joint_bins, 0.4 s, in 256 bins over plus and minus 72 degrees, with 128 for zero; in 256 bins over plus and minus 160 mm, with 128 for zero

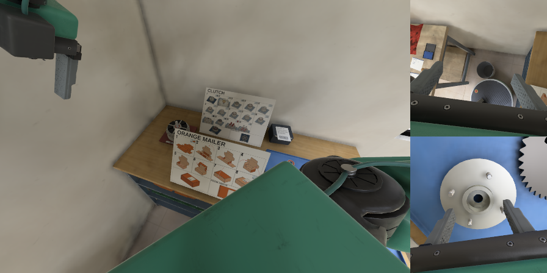R joints 65 125 -124 130 -120 40 78, 96 -547 70, 0 0 -100, -89 -45 0, 76. L joints 151 15 -106 106 133 -115 -66, 378 99 618, 10 59 -80, 64 -66 -40, 110. Torso joints 806. Base. Head -30 49. Camera 120 -41 714, 57 -33 -75, -50 -87 0

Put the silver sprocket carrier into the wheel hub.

129 126 126 126 128 127 130 154 128 128 128 128 128 128 128 255 128 128 128 128 128 128
